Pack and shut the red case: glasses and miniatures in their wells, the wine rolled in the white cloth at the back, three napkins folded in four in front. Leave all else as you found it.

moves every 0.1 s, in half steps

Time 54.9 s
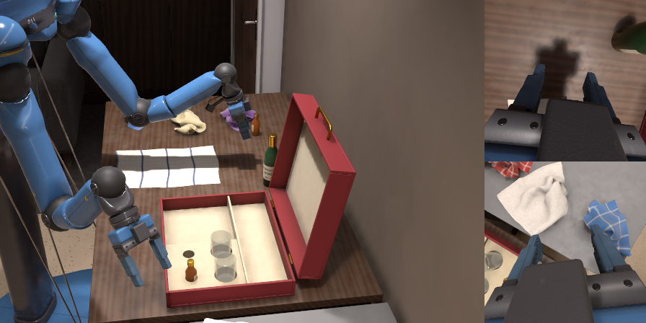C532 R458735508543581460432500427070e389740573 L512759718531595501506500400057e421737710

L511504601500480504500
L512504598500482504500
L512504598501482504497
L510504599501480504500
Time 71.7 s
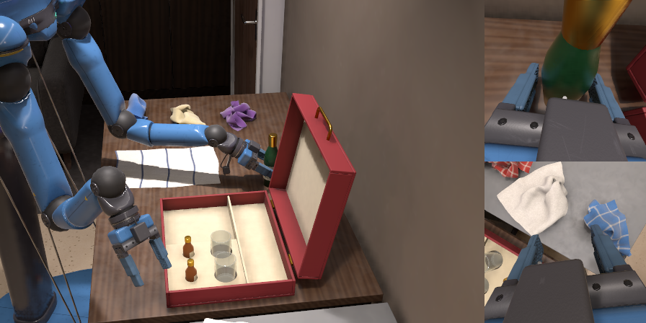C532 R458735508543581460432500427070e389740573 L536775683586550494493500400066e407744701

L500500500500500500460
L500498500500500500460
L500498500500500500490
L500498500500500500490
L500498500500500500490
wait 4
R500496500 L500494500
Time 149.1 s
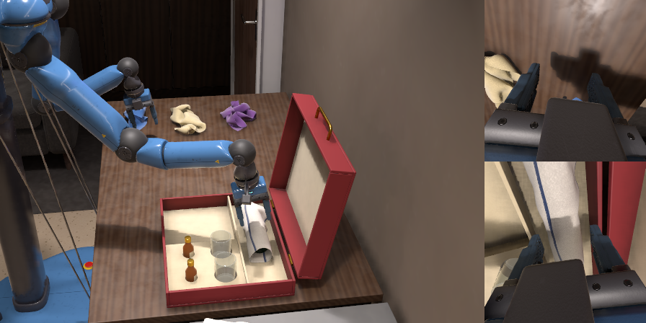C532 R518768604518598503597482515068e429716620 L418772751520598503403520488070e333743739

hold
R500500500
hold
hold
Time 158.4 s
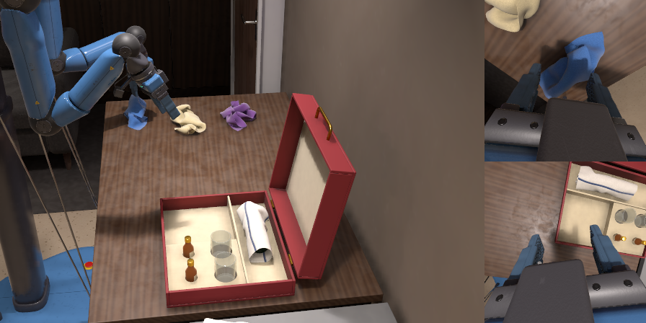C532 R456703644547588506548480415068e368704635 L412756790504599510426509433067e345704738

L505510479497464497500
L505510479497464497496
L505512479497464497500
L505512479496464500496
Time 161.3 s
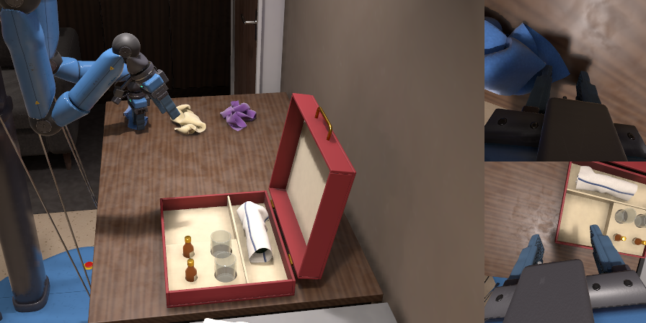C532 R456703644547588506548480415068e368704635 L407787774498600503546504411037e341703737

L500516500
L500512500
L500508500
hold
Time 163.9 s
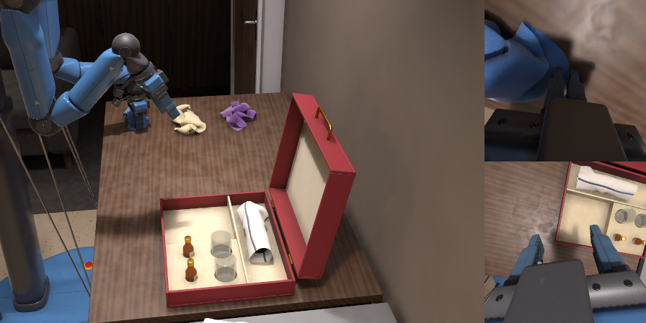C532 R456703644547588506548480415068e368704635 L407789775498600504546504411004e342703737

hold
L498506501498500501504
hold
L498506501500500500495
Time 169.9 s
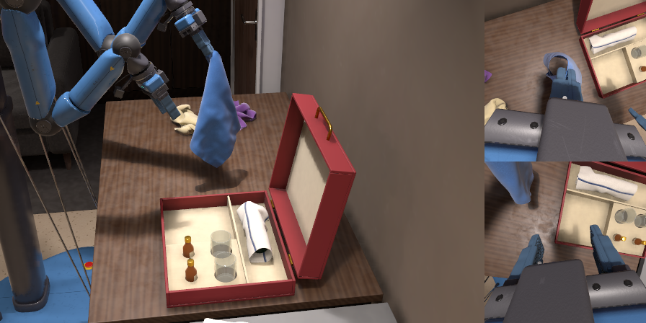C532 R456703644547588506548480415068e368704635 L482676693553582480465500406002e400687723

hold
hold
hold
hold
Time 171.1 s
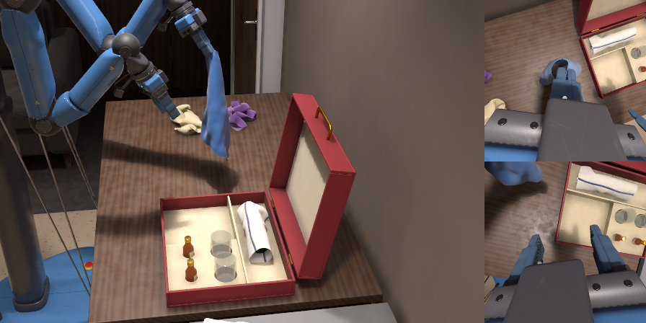C532 R456703644547588506548480415068e368704635 L482676693554582480465500406002e400687723

hold
hold
hold
hold
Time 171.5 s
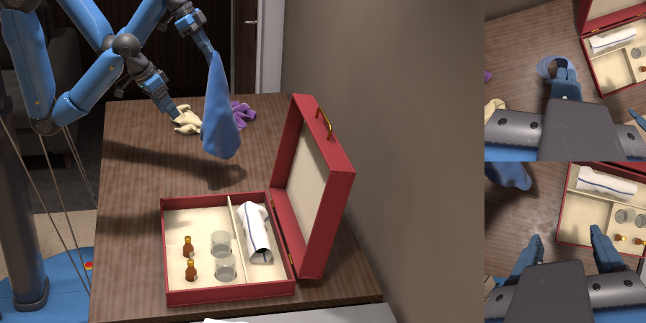C532 R456703644547588506548480415068e368704635 L482676693554582480465500406002e400687723

R490506513507498495504
R479514528513496490510
R469520542520494486500 L498498501
R462522551525494482517
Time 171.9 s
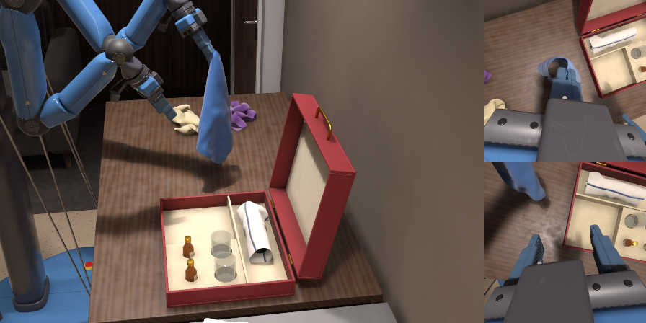C532 R452706649552584515550484415068e357704634 L482676693553582480465500406002e400687723

R457524555527492481500
R458524557527492481513
R460524556529492480500
R461524554527492481503
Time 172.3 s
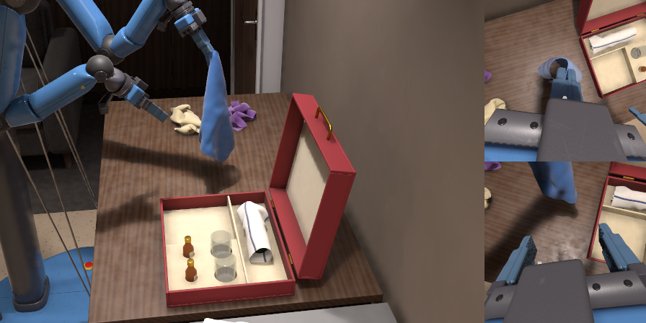C532 R443712662562571534553494415091e333698630 L482676693554582480465500406002e400687723

R467518541522494485500
R477512528515494490500
R489506515509496495500
hold
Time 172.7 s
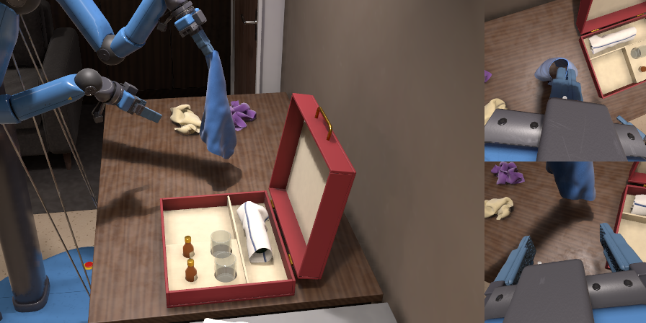C532 R438715668565562544556500417094e323693626 L482676693554582480465500406002e400687723

hold
R500500500
hold
hold
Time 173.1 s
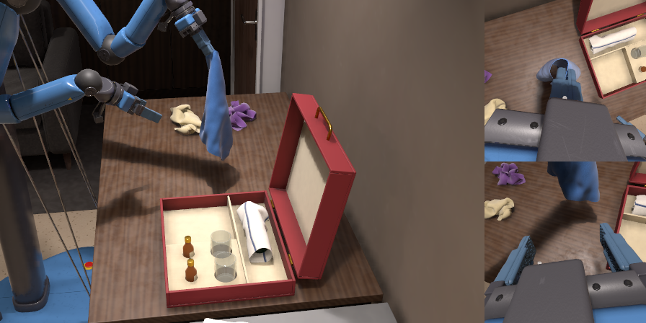C532 R438715668565561544556500417094e322693626 L482676693553582480465500406002e400687723

hold
hold
hold
hold
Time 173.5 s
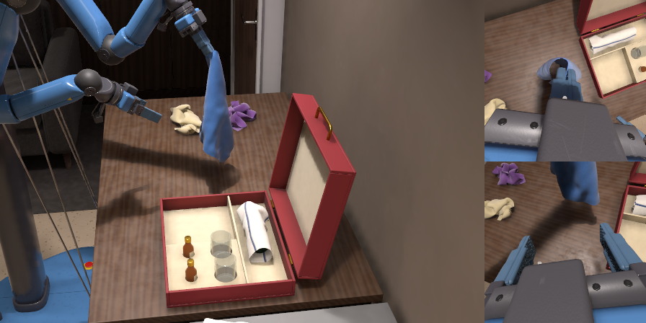C532 R438715668565561544556500417094e322693626 L482676693554582480465500406002e400687723

hold
hold
hold
hold
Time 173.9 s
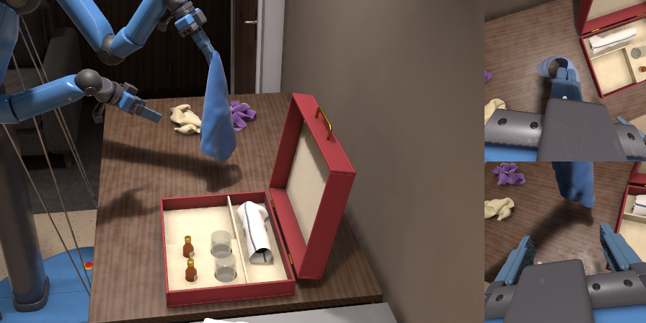C532 R438715668565561544556500417094e322693626 L482676693554582480465500406002e400687723

hold
hold
hold
hold
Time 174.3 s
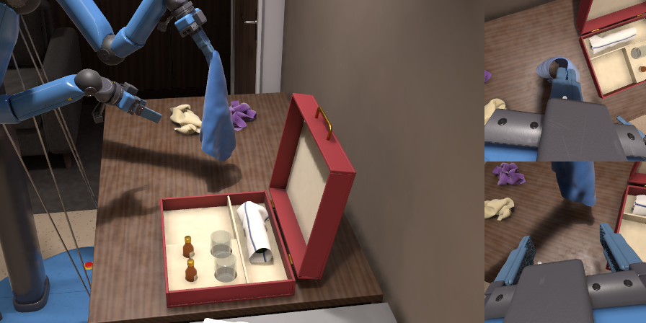C532 R438715668565561544556500417094e322693626 L482676693554582480465500406002e400687723

hold
hold
hold
hold
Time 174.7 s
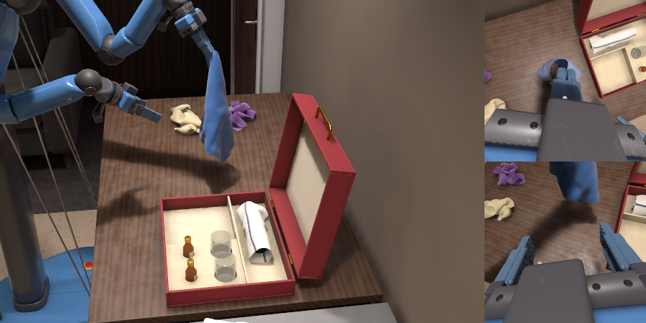C532 R438715668565561544556500417094e322693626 L482676693554582480465500406002e400687723

hold
hold
hold
hold
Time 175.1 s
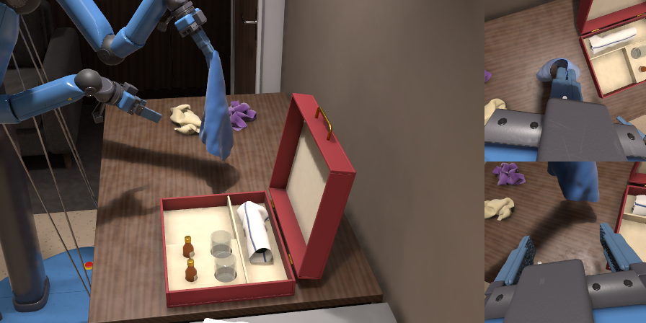C532 R438715668565561544556500417094e322693626 L482676693554582480465500406002e400687723

hold
hold
hold
hold
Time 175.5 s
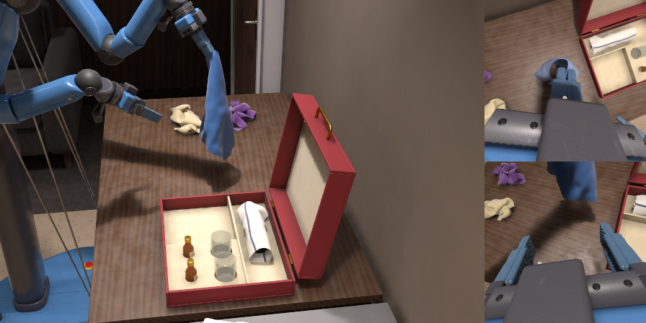C532 R438715668565561544556500417094e322693626 L482676693554582480465500406002e400687723

hold
hold
hold
hold
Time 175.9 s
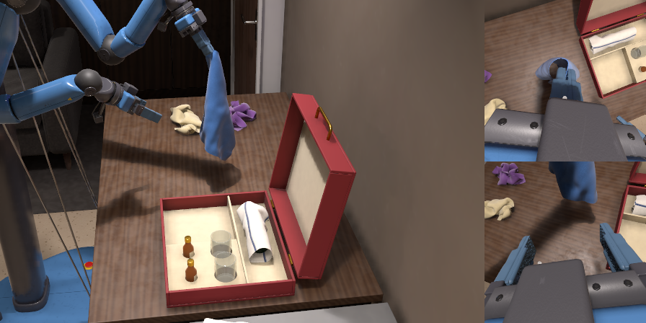C532 R438715668565561544556500417094e322693626 L482676693554582480465500406002e400687723

hold
hold
hold
hold
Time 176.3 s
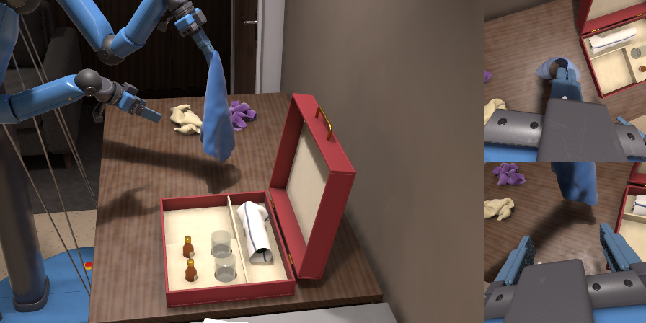C532 R438715668565561544556500417094e322693626 L482676693554582480465500406002e400687723

hold
hold
hold
hold
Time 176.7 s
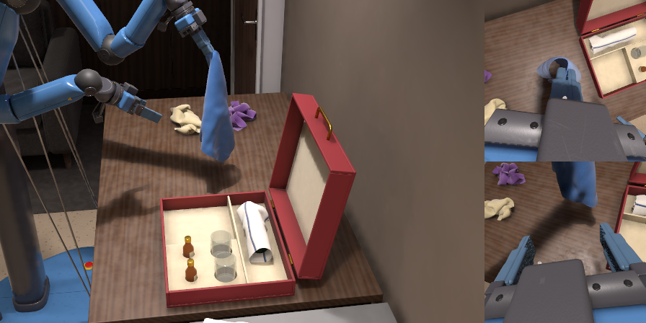C532 R438715668565561544556500417094e322693626 L482676693554582480465500406002e400687723

hold
L498500501494494502500
L498500501489488504500
L497500503485482506500
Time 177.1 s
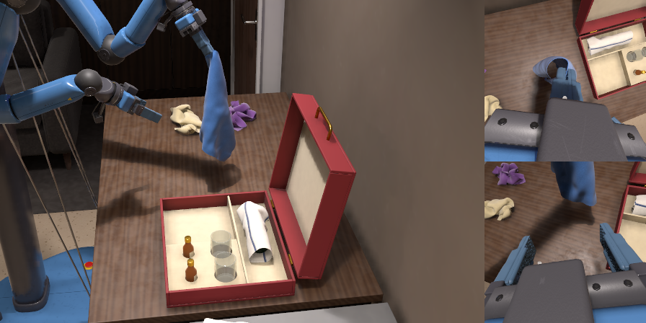C532 R438715668565561544556500417094e322693626 L482676693553582479471494405002e400687724

L496500506481476507500
L495500504480474510500
L497498503480474510500
L497498503479472508500
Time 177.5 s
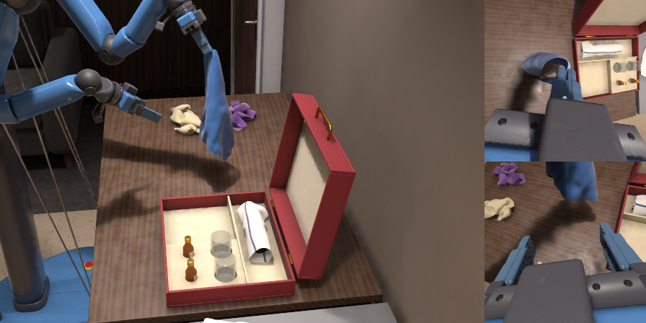C532 R438715668565561544556500417094e322693626 L481676694552582477491478403002e400687725

L497500503478472509500
L497500503478474509500
L495500504479474508500
L495500504479474508500
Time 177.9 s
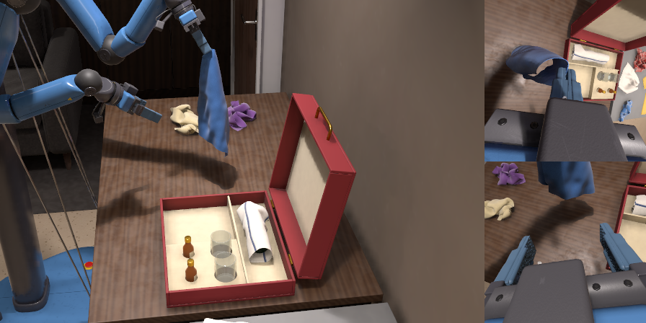C532 R438715668565561544556500417094e322693626 L480676694552582475510465407002e399688726

L497500503479474508500
L499498503480474510500
L499498503480474510500
L498500501480474510500
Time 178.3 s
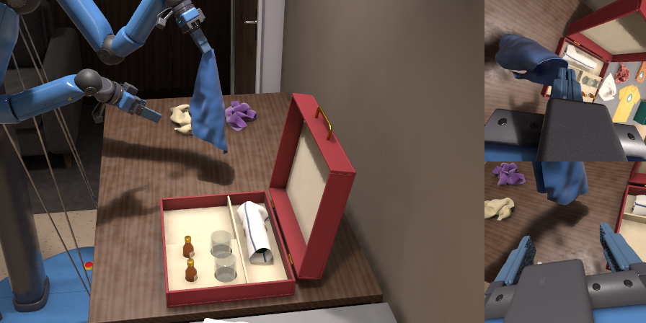C532 R438715668565561544556500417094e322693626 L480676695551581472534451419002e399688727

L499500498478474511500
L500498500478474511500
L500498500480474510500
L500500500480474510500
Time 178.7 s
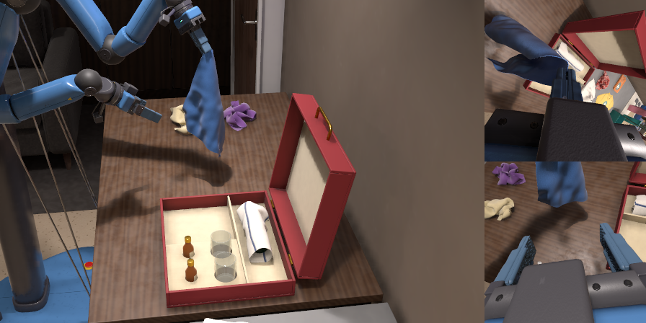C532 R438715668565561544556500417094e322693626 L480676695551581470550444434002e399688728

L498500501478474511500
L498500501478474511500
L500500500481474512500
L500500500481474512500
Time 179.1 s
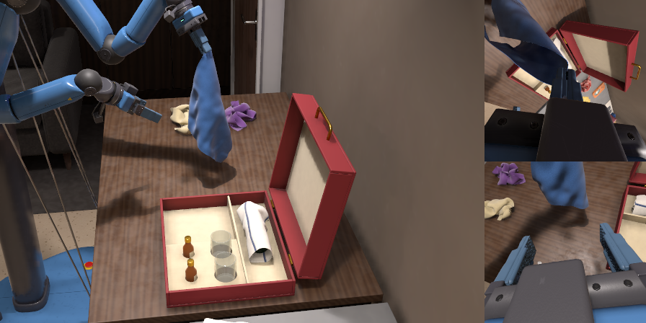C532 R438715668565561544556500417094e322693626 L480676695550580467568440458002e399689728

L500498500478474511500
L500498500478474511500
L500500500481474512500
L498500501480476514500
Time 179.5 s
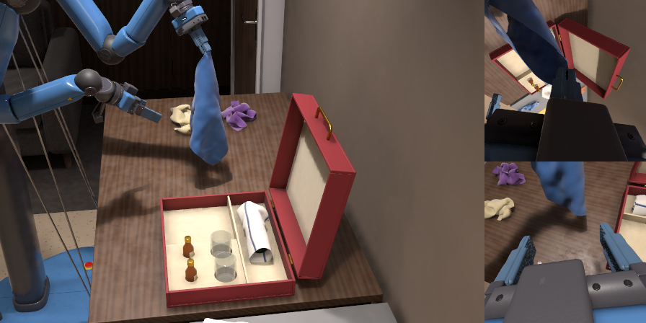C532 R438715668565561544556500417094e322693626 L480676695550579464579442482002e398689729

L498500501480476514500
L500500500480476514500
L500500500480476514500
L500498500482474514500
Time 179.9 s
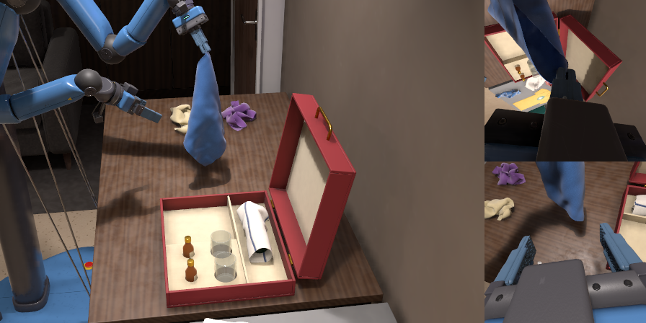C532 R438715668565561544556500417094e322693626 L480676695548579461587450506002e399689730

L500498500482474514500
L500500500480476514500
L500500500480476514500
L500500500480476514500
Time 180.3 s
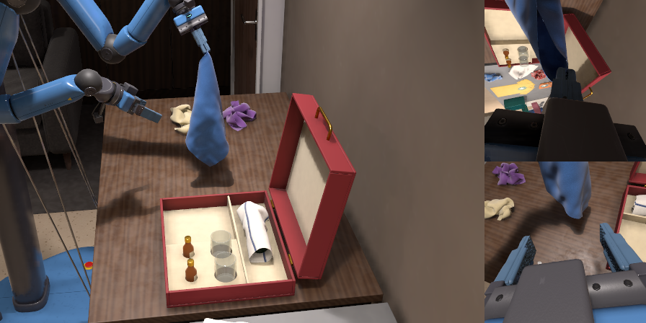C532 R438715668565561544556500417094e322693626 L480676695547578459588463530002e399689731

L500500500482476514500
L500500500485480510500
L500498500490486506500
L498498501495494504500
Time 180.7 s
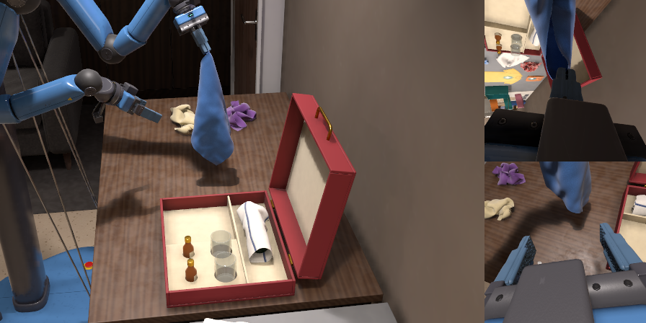C532 R438715668565561544556500417094e322693626 L480676695547577457585472544002e398689732

hold
L500500500
hold
hold
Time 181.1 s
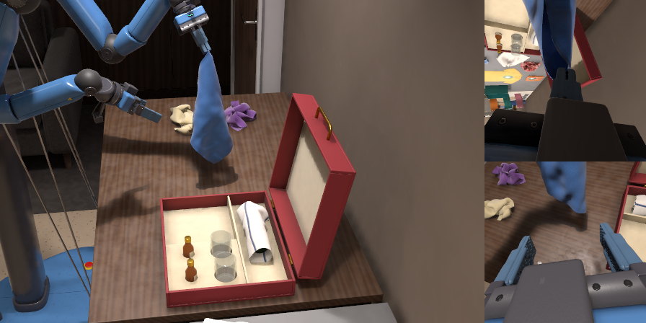C532 R438715668565561544556500417094e322693626 L480676695547577457585473544002e399689732

hold
hold
hold
hold
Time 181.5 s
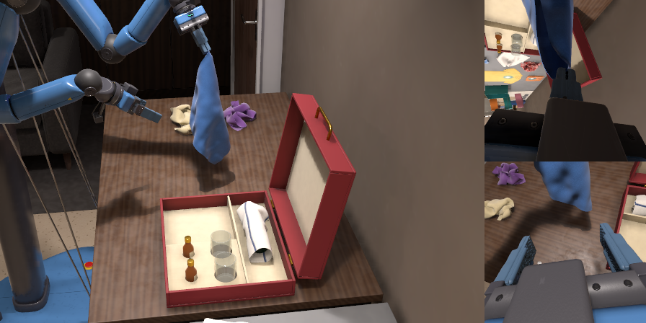C532 R438715668565561544556500417094e322693626 L480676695547577457585473544002e399689732

hold
hold
hold
hold
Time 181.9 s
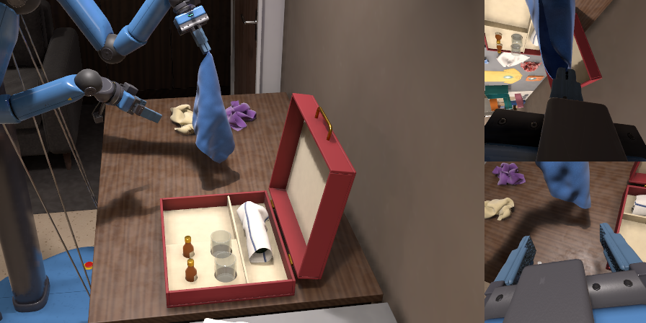C532 R438715668565561544556500417094e322693626 L480676695547577457585473544002e399689732

hold
hold
hold
hold
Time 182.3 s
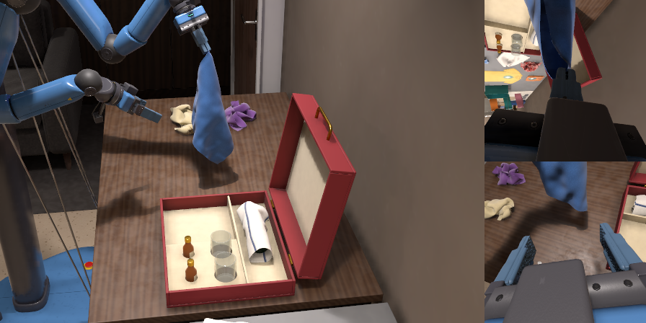C532 R438715668565561544556500417094e322693626 L480676695547577457585473544002e399689732

hold
hold
hold
hold
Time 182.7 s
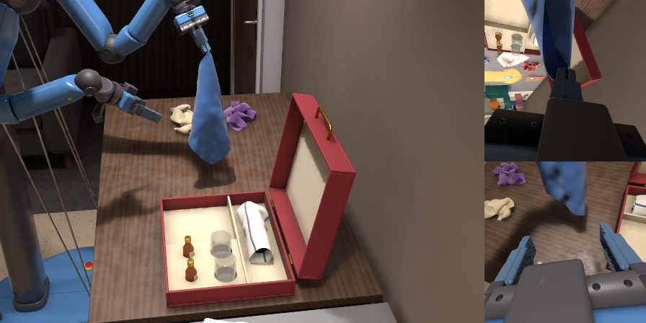C532 R438715668565561544556500417094e322693626 L480676695547577457585473544002e399689732

hold
hold
hold
hold
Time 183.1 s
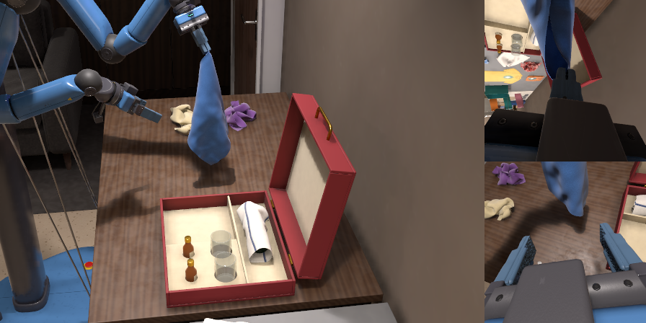C532 R438715668565561544556500417094e322693626 L480676695547577457585473544002e399689732

hold
hold
hold
hold
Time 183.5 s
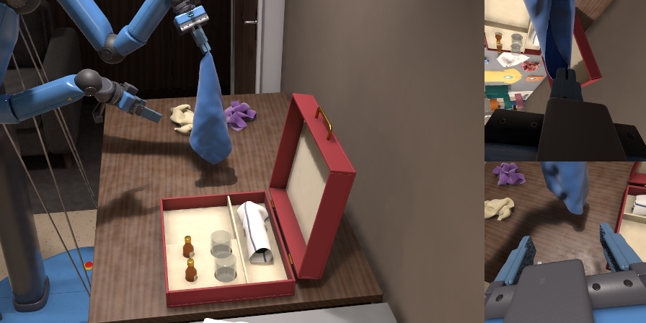C532 R438715668565561544556500417094e322693626 L480676695547577457585473544002e399689732

hold
hold
hold
hold
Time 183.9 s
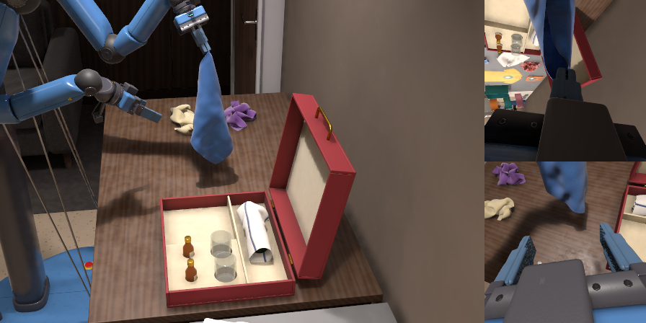C532 R438715668565561544556500417094e322693626 L480676695547577457585473544002e399689732

hold
hold
hold
hold
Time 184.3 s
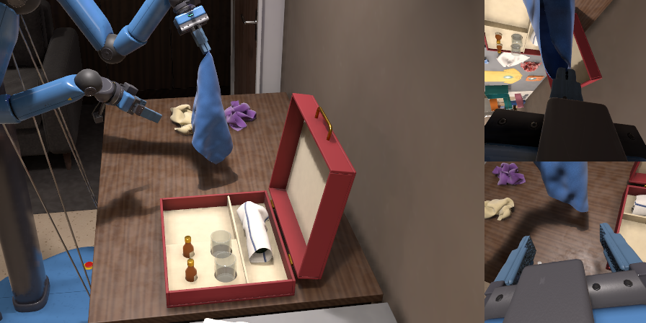C532 R438715668565561544556500417094e322693626 L480676695547577457585473544002e399689732

hold
hold
hold
hold
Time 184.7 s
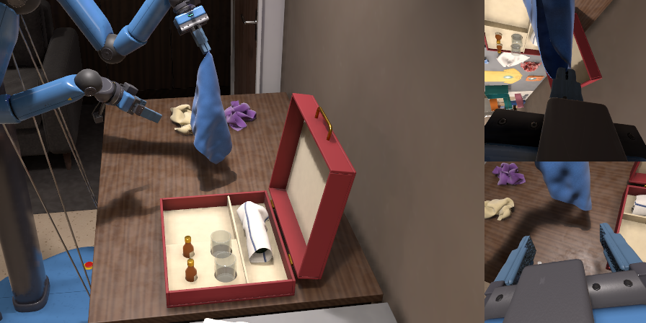C532 R438715668565561544556500417094e322693626 L480676695547577457585473544002e399689732

hold
hold
hold
hold
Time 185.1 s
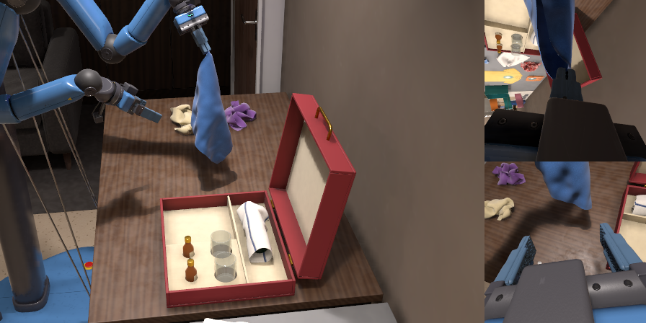C532 R438715668565561544556500417094e322693626 L480676695547577457585473544002e399689732

hold
hold
hold
hold
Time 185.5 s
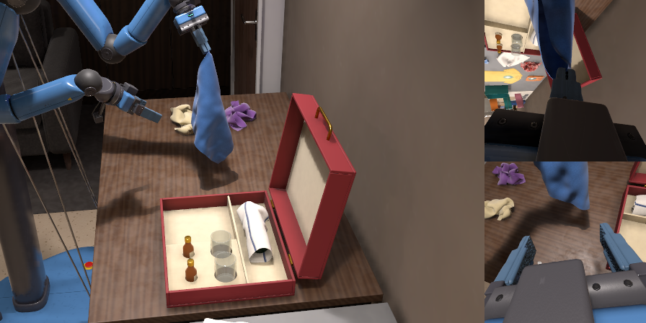C532 R438715668565561544556500417094e322693626 L480676695547577457585473544002e399689732

hold
hold
hold
hold
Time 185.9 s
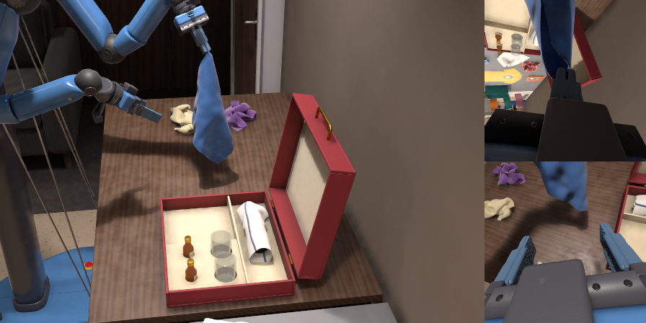C532 R438715668565561544556500417094e322693626 L480676695547577457585473544002e399689732

hold
hold
hold
hold
